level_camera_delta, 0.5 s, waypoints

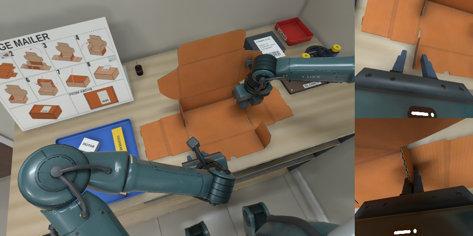R 211 654 394, -2 100 6, 96 0 29, 2. L 32 630 193, -16 82 54, 96 0 28, 36. Base. Camera 678, -4 88 47, 100 5 0

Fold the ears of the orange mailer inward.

R500515496512499504498 L501502497500500500500 B500500500
